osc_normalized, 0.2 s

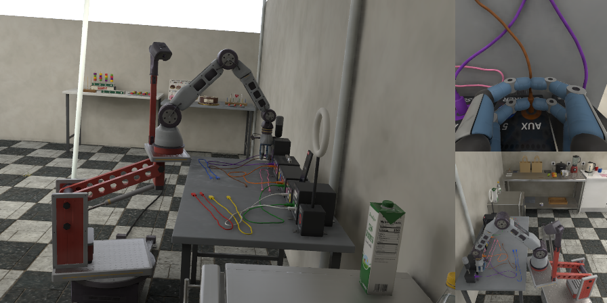R 816 -94 845, 0 0 -100, 25 97 0, 0, tips 19 -7 131, 18 5 131, -18 9 131, -18 -10 132. Base. Camera -95 -2401 1420, 28 94 -21, 96 -27 7

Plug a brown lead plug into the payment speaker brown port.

[0.006, 0.000, -0.002, 0.000, 0.000, 0.000, 1.00, -0.005, -0.158, 0.097, 0.000, 0.209, 0.152, 0.000, 0.190, 0.147, 0.000, -0.188, 0.150, 0.000, 0.000, 0.000]
